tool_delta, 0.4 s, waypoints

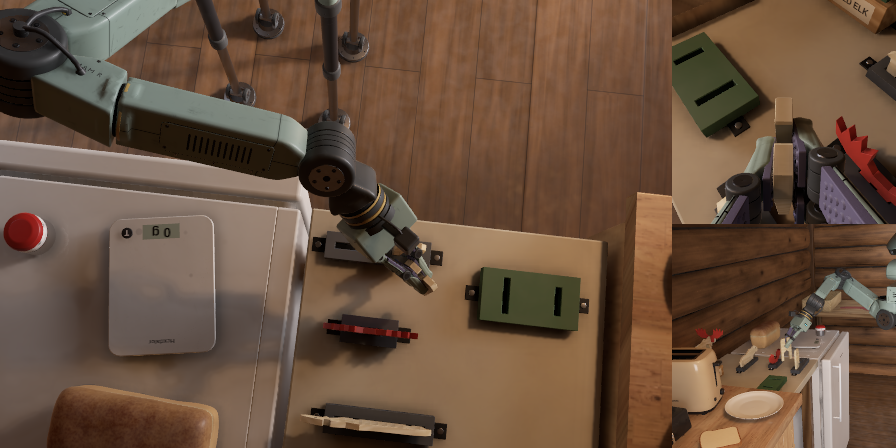R 109 950 93, 51 71 -49, -70 0 -71, 8. Base. Camera 1084, -1 99 17, 100 1 0

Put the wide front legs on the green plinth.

R562435559462500538492 B500500500
